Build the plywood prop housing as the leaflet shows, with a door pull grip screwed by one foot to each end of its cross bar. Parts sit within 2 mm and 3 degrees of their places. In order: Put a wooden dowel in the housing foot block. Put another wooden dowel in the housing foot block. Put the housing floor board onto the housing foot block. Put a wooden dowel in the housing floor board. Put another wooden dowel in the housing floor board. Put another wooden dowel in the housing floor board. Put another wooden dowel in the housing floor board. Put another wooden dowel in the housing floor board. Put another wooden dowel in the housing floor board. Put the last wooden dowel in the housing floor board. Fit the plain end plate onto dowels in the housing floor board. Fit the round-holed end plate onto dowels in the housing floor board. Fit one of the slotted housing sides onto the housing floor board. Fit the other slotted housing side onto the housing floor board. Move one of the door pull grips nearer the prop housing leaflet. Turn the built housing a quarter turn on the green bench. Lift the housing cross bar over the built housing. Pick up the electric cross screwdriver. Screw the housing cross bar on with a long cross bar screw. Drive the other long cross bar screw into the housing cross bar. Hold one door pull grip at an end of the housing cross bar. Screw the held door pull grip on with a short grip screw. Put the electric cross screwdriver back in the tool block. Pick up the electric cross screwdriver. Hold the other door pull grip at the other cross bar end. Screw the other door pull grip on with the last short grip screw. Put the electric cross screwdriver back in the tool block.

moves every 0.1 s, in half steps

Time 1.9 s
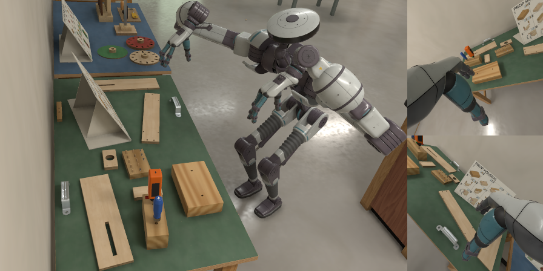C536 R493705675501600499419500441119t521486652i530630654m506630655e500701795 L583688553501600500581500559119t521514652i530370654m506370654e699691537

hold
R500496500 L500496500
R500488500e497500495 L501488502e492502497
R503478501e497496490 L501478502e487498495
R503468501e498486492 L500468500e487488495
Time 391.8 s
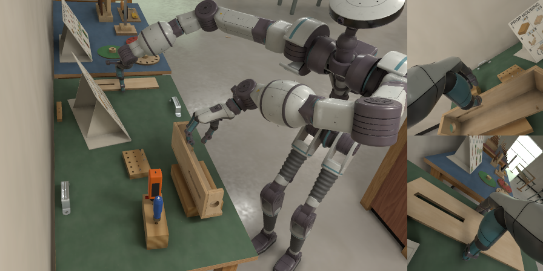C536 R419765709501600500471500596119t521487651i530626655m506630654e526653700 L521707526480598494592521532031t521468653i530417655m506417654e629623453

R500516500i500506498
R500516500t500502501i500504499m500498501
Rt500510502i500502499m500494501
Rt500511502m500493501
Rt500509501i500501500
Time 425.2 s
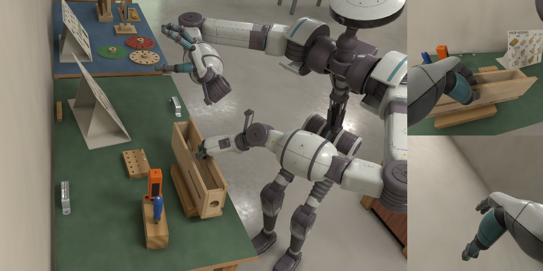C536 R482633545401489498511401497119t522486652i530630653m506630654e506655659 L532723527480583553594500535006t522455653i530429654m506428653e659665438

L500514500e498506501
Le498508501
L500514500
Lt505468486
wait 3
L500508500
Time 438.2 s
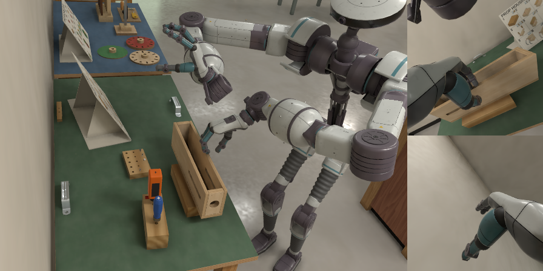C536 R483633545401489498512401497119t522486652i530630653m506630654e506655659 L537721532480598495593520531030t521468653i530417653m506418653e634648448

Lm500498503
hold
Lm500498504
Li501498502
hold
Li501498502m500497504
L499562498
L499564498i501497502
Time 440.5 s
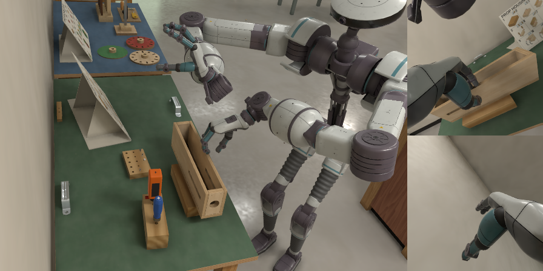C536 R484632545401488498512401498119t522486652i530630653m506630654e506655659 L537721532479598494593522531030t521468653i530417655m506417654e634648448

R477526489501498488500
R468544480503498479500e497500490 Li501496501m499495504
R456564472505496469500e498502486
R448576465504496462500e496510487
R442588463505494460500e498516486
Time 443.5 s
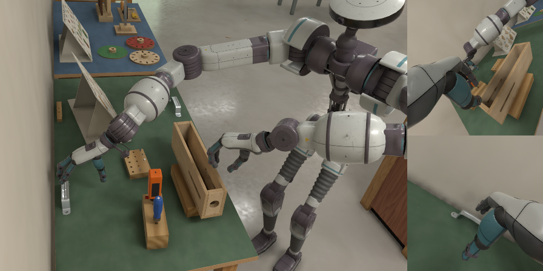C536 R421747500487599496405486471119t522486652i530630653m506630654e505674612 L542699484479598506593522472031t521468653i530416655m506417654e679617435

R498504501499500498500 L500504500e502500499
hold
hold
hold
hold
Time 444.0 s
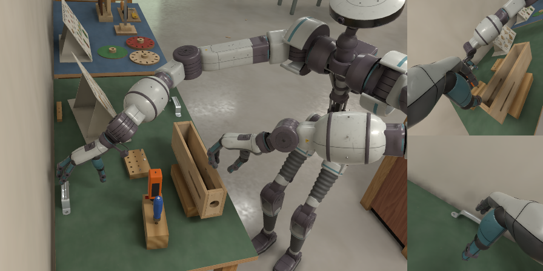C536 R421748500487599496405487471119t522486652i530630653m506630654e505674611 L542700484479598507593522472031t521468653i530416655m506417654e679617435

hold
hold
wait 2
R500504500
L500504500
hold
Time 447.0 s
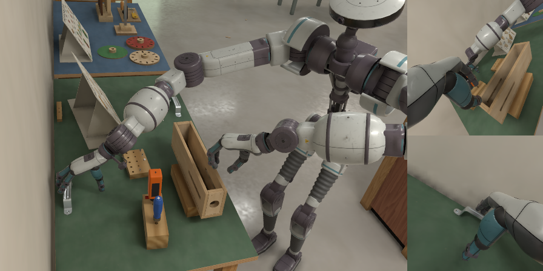C536 R420758498486599497405486474119t522486652i530630653m506630654e507679606 L542700484480598507593522472031t521468653i530416655m506417654e679617435

R525496506
R522494505e493490521
R515482504499500498500
R506472504500500496500t500508501i500494501m499497500
R496470500500500491500t500511501i500491501m499494500
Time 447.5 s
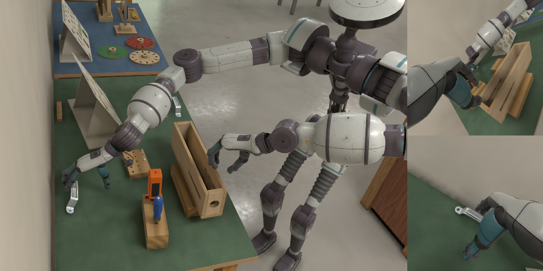C536 R425755499486599496404486474119t522487652i530630653m506630654e506677611 L542700484480598507593522472031t521468653i530416655m506417654e679617435

R487480500498500486500t500513501i500489501m500491500
R481486498497500484500t500512500i500490500m500489500 L500502500
R481488498497500484500t499511500i500490500m500489500
R485490496497500488500t499511500i500489500m500489500
R490492498497500493500t500511500i500489500m500489500
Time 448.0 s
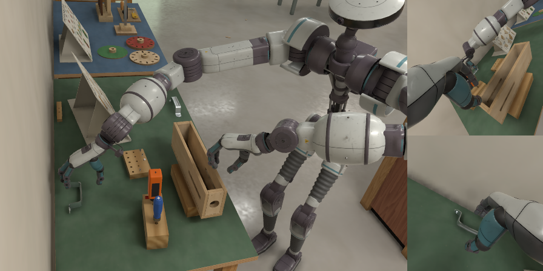C536 R421750499499600494403498474085t521507653i530611654m506614654e506675608 L542700484480598507593521472031t521468653i530416655m506417654e679617435

R494494501498500496500t500512500i500489500m500489500
Rt500512500i500489500m500488500
Rt500510500i500489500m500488500
Rt500509500i500489500m500488500
Rt500508500i500489500m500489500
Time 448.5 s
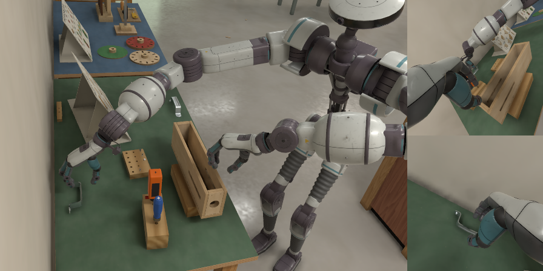C536 R421750499501600493403499474052t521523653i530594655m506596654e506675607 L542700484480598507593522472031t521468653i530416655m506417654e679617435

Rt500508500i500488500m500489500
Rt500508500i500495500m500489500
Rt500501500i500495500m500496500
Rt500502500m500496500
Rt500502500
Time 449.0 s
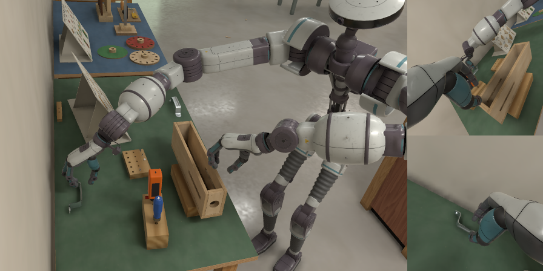C536 R421750499501600493403499474033t521530653i530583655m506584654e506675607 L542700484480598507593522472031t521468653i530416655m506417654e679617435

R499498498t501504499i500498499
Rt500499500i500499500
Rt500499500m500501500
Rt500506499i500496499m500498499
Rt500500501i500501500m500500501
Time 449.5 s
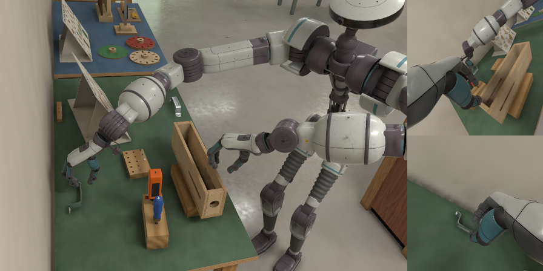C536 R421749499501600493403499474029t521533653i530581654m506583654e506675607 L542700484480598507593522472031t521468653i530416655m506417654e679617435

Rt500501500i500499500m500500501
R497512499t501506499i500497500m500498500
R493532499499502498500t500500501i500501500m500500499
R492550497501504497500t500499501m500500499
R494556496m500501501e511518472
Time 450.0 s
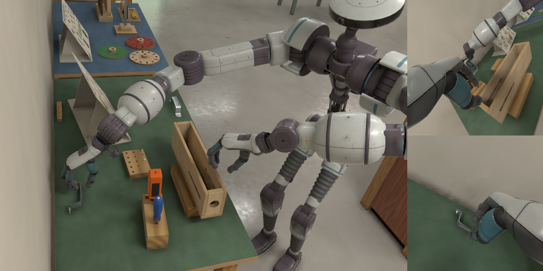C536 R420755498502600493403500475025t522535653i530581654m506582654e507677604 L542700484480598507593521472031t521468653i530416655m506417654e679617435

R496548497m500501501e509514482
R500532500e506512490
R501520502
R500510500
hold
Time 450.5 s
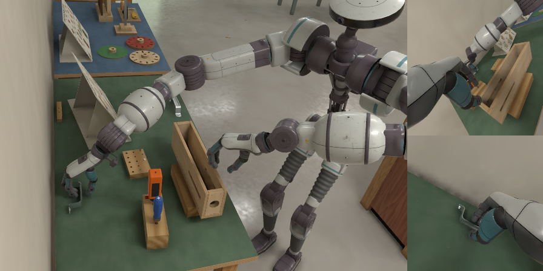C536 R419763498502600494403500476028t521534654i530582654m506582655e509680601 L542700484480598507593522472031t521468653i530416655m506417654e679617435

R500504500
hold
Rt500503500m500498500
Rt500507500i500497501m500494500
hold
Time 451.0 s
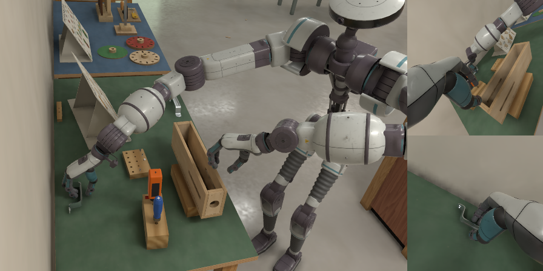C536 R419763498502600494403500476024t521536654i530582654m506581655e509680601 L542700484480598507593522472031t521468653i530416655m506417654e679617435

Rt500506499i500496500m500494499
Rt500506500i500494500m500494500
Ri500493500m500495500
Rt500504500i500494500m500495500
Rt500505500i500493500m500494500
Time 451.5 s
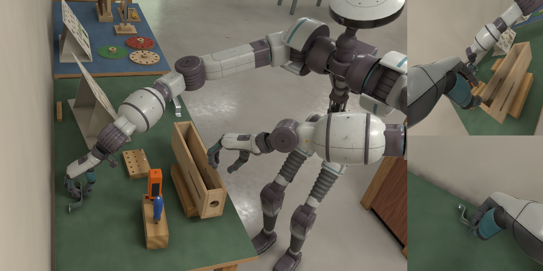C536 R419763498502600494403500476007t522545654i530573655m506572655e509680601 L542700484480598507593522472031t521468653i530416655m506417654e679617435

Rt500505500i500493500m500494500
Rt500500499i500493500m500500499
Rt500506498i500496498m500498498
Rt501516494i500491496m500495497
Rt502525491i499488494m500492497
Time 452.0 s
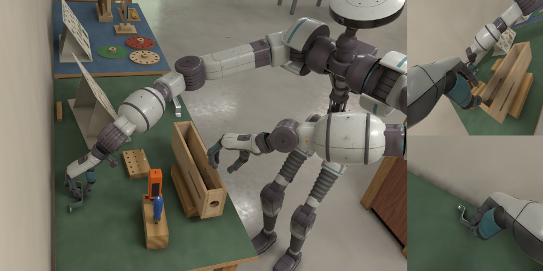C536 R419763498502600494403500476004t521544654i530568655m506570654e509680601 L542700484480598507593522472031t521468653i530416655m506417654e679617435

Rt503526491i499486494
Ri499485494m501492497
Rt503524491
hold
hold
R502482499
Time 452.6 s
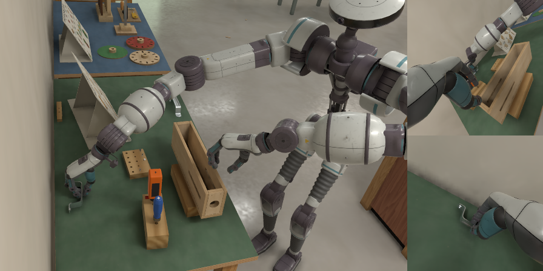C536 R419763498502600494403500476001t522547653i530569655m506569655e509680601 L542700484480598507593522472031t521468653i530416655m506417654e679617435

R502466499498502501500
R500462500
R501474502
R500484500
R499490498
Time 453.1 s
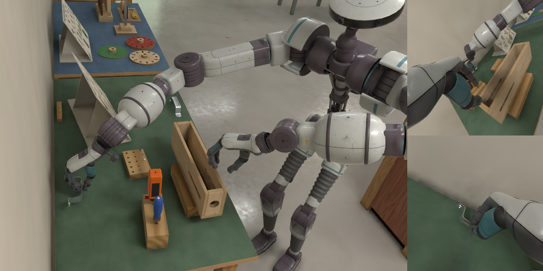C536 R420757498501600493403499477002t522547653i530569655m506569655e507678603 L542700484479598507593522472031t521468653i530416655m506417654e679617435

hold
hold
R500498500
hold
hold
hold
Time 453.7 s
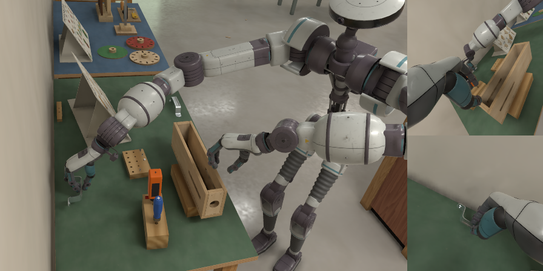C536 R419756498501600493403500477002t522547653i530569655m506569655e507678603 L542700484480598507593522472031t521468653i530416655m506417654e679617435

R518494514498504501500
R537486531498510501500m500491495
R555476555496518502500e484484592
R568468567496520502500e487480602
R574466575496520502500e491482606
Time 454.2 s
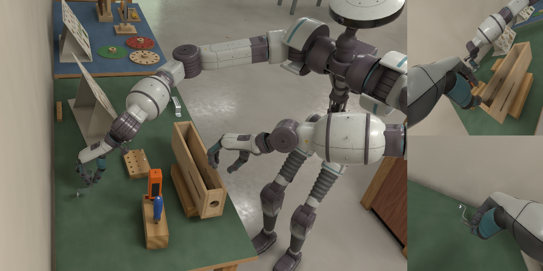C536 R427752505499600491401497485001t522547653i530569655m505569654e504675620 L542700484480598507593522472031t521468653i530416655m506417654e679617435

R575468577497520499500e497488601
R568468582497520499500e500482598
R563464585497518499500e503478594
R557466590499518498500e508478590
R554468594500516496500e512478590
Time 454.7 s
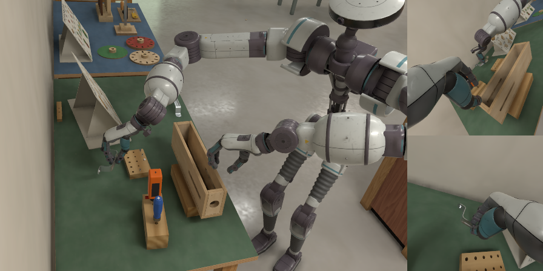C536 R446743529495599488400495504001t522547653i530569655m505569654e505671646 L542700484480598507593522472031t521468653i530416655m506417654e679617435

R549470596500514496500e515474591
R546476600501514497500e519474591
R543482604501514497500e523474589
R541484604501514497500e527472589
R541490604501514497500e531474587
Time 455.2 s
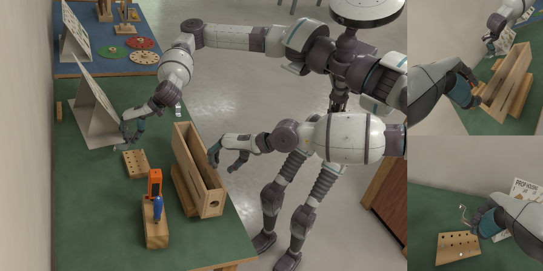C536 R458736554494599487401496517001t522547653i530569655m505569654e510664670 L542700484480598507593522472031t521468653i530416655m506417654e679617435

R541490604501512497500e535470587
R541496604502512495500
R542504606502514495500
R543508604503514496500
R545512603503514496500
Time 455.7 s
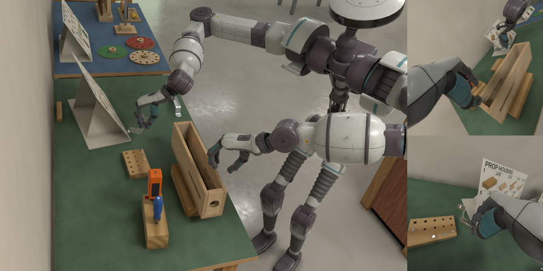C536 R468736581494599488404498528001t522547653i530569655m505569654e520657691 L542700484479598507593522472031t521468653i530416655m506417654e679617435

R546518600503516496500
R549524596503518496500
R550534591505520496500
R550542585505522493500
R541554567505526493500
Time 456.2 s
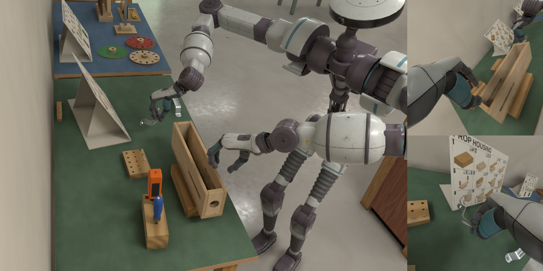C536 R481743605495599491410499543001t522547653i530569655m505569654e530650705 L542700484479598507593522472031t521468653i530416655m506417654e679617435

R531560545506526495500
R514562520505518496500
R503558507
R500550500
R502542499
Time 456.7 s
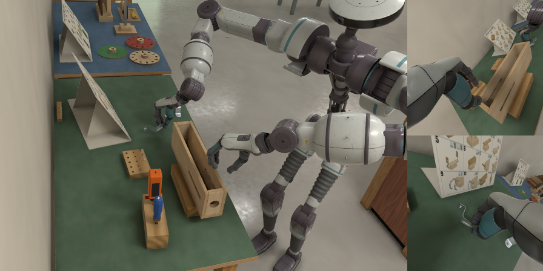C536 R485758612497600494416501554001t522547653i530569655m505569654e528654702 L542700484480598507593521472031t521468653i530416655m506417654e679617435

R500532500
R500524500t501517494i499488495m501493497
R500512500t500506498i500496498m500498499
Rt500499500i500501500m500501500
R500500500
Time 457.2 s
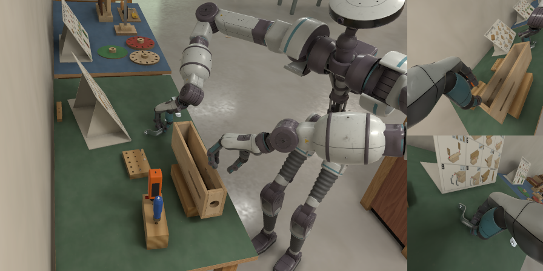C536 R485763612497600494416501554004t521545654i530571655m505570654e527656701 L542700484480598507593521472031t521468653i530416655m506417654e679617435

Ri500501500m500501500
Rt500500499m500501500
Rt500498500i500503500m500503500
Rt500493500i500507500m500507500
Rt500489500i500510500m500510500
Rt500491500m501508500
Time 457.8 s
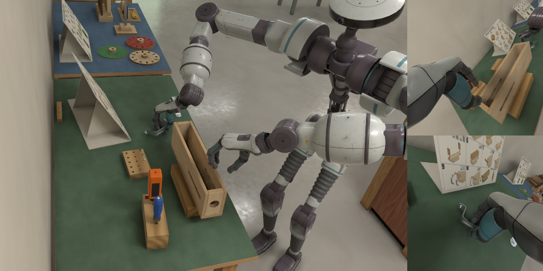C536 R485763611497600494416501554021t521537653i530579655m505579654e527656701 L542700484480598507593522472031t521468653i530416655m506417654e679617435

Rt500495500i500504500
Rt500499500
hold
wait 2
R500478500
R500452500
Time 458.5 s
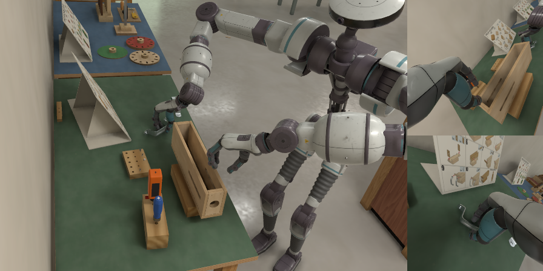C536 R485760612497600494416501554026t521535653i530581655m506581654e527656701 L542700484480598507593521472031t521468653i530416655m506417654e679617435

R500424500
R501410497502500499500t500499500i500501500m500501500
R506400486508498494500t500495500i500504500m500505500
R512400470514496487500t500492500i500508500m500508500
R517404452515492484500t500489500i500510500m500510500
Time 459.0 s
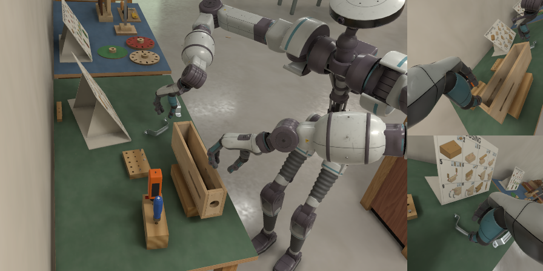C536 R486739609501600499415501553034t521531653i530585655m506585654e529650704 L542700484479598507593522472031t521468653i530416655m506417654e679617435

R522408440513488485500t500489500i500511500m500511500e468508460
R528412433512486488500t500489500i500511500m500511500
R533410426510482489500t500488500i500511500m500512500
R535414421508480489500t500488500i500511500m500511500
R534426419506480488500t500488500i500512500m500511500
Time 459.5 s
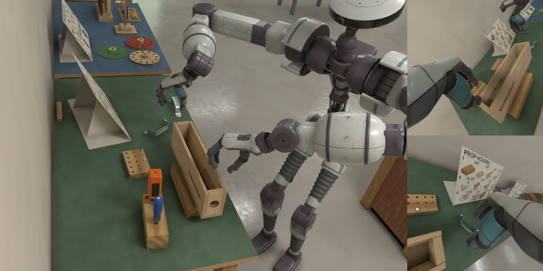C536 R495714591511599509409506540072t521512653i530604655m506604654e520653692 L542700484480598507593521472031t521468653i530416655m506417654e679617435

R536432414504478489500t500488500i500512499m500511500
R539440410502474490500t500488500i500511499m500511500e457502421
R540448408501472493500i500508500m500509500
R541456405501472493500i500505500
R543468400498472492500e464484411
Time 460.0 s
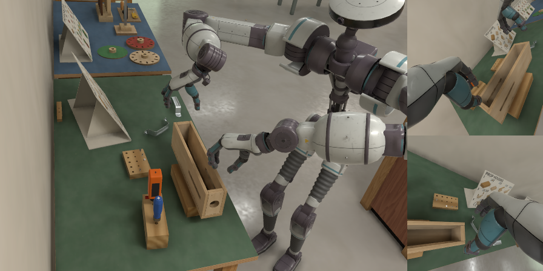C536 R506700568515598514402512518099t521498653i530618655m506618654e510655671 L542700484480598507593521472031t521468653i530416655m506417654e679617435

R541476396497470495500e466462416
R541486396495470498500e473468415
R544500397493470499500e477494420
R544512397491470500500e482508420
R541524400490470503500e486516425
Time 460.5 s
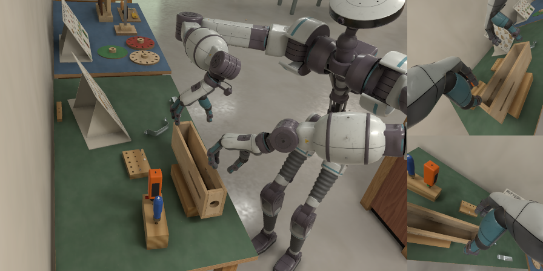C536 R517699541512598513401514491100t521498653i530618655m506618654e503650649 L542700484480598507593521472031t521468653i530416655m506417654e679617435

R538538404487472506500e489522432
R538548413485474510500e495528443
R533556435483478510500e499534465
R522552458484484512500e501530488
R511542481486490509500
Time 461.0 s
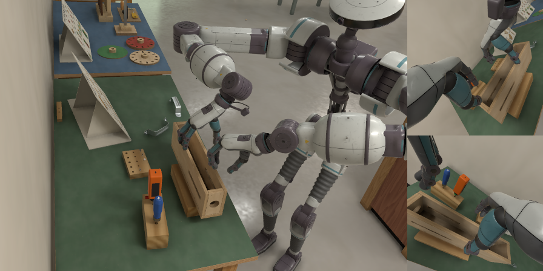C536 R524711523502600504405503470100t521498653i530618655m506618654e501657635 L542700484480598507593521472031t521468653i530416655m506417654e679617435

R505526493490494507500
R500516500
R500510500
hold
hold
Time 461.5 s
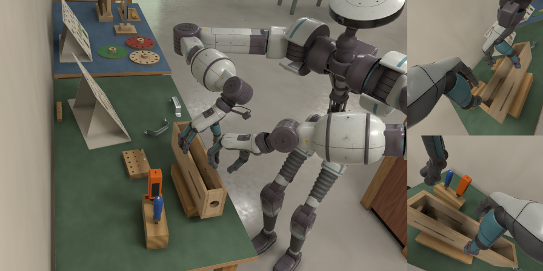C536 R525714522500600501405500469100t521498653i530618655m506618654e502659636 L542700484480598507593522472031t521468653i530416655m506417654e679617435

hold
hold
R499518498
R499538494
R500552491
R501552493497500499500
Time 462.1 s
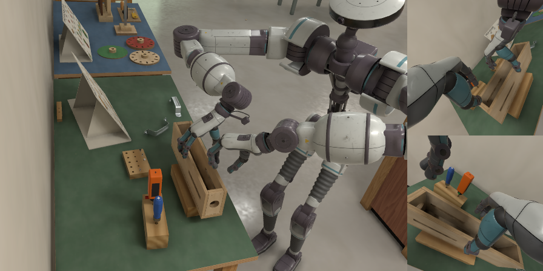C536 R524720521500600501405500469100t521498653i530618655m506618654e502662635 L542700484480598507593522472031t521468653i530416655m506417654e679617435

R503546496e504518498
R502540499e502512499
R500526500
R500518500
R500510500
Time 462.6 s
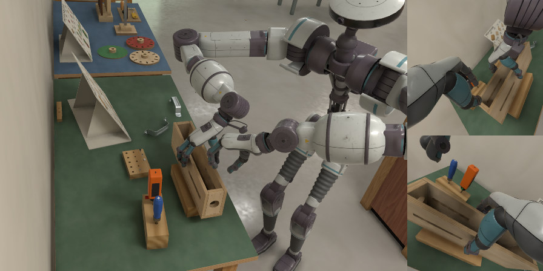C536 R525729521500600500405500469100t521498653i530618655m506618654e503666635 L542700484480598507593522472031t521468653i530416655m506417654e679617435

R500506500
hold
hold
Rt500502500i500496500m500496500
Rt500504500i500495500m500495500
Ri500495500m500495500
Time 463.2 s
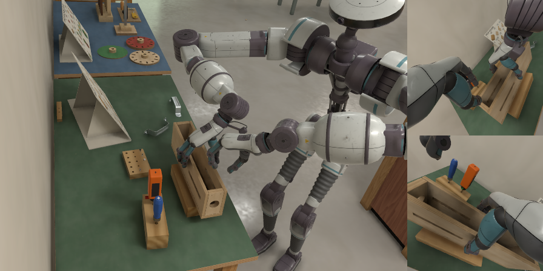C536 R525730521500600499405500469095t521500654i530615655m506615654e503666635 L542700484480598507593522472031t521468653i530416655m506417654e679617435

Rt500504500i500495500m500495500
Rt500504500i500495500m500495500
Ri500495500m500495500
Rt500503500i500495500m500495500
Rt500503500i500494500m500495500
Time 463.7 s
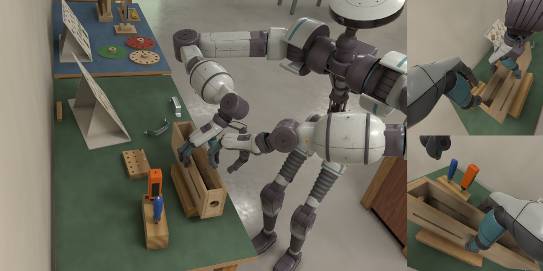C536 R525730521500600499405500469083t521505654i530608654m506609654e503666635 L542700484480598507593522472031t521468653i530416655m506417654e679617435

Rt500503500i500499500m499500500
Rt500504500m500501500
Ri500501500
Rt500504500
Rt500504500
hold
Ri500496500m500498500
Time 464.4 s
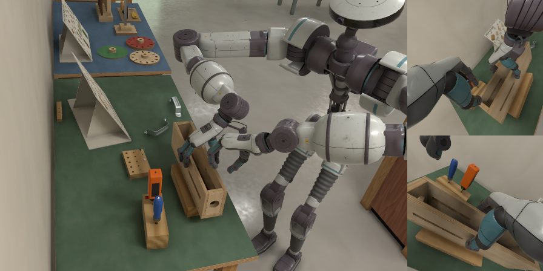C536 R525730521500600499405500469078t521510653i530609654m506609655e503666635 L542700484480598507593522472031t521468653i530416655m506417654e679617435

Rt501515499i500488500m500494499
Rt502530497i499479499m500489499
Rt503540493i499473497m500486498
hold
Rt503541492i500472497m500485498
R500500500
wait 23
Rm501485498
hold
hold
hold
hold
hold
hold
Rm500485498
hold
hold
hold
hold
R499496498500498500500
R499494498502492499500
